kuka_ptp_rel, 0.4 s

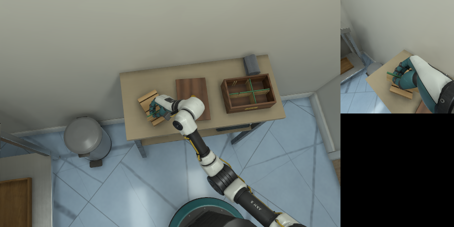R joints 58 -3 74 16 -84 23, 707 -117 979, 6 50 -86, 99 -11 0, 0, tips 16 40 124, 22 56 124, 4 56 124, -10 40 66, -21 39 60. Torso joints 284. Base. Camera 411 67 2083, 22 -21 -95, -62 -78 3

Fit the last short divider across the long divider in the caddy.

PTP_REL {A1 -4.07, A2 3.36, A3 8.16, A4 -3.67, A5 -2.23, A6 6.82}
GRIP(0.0)
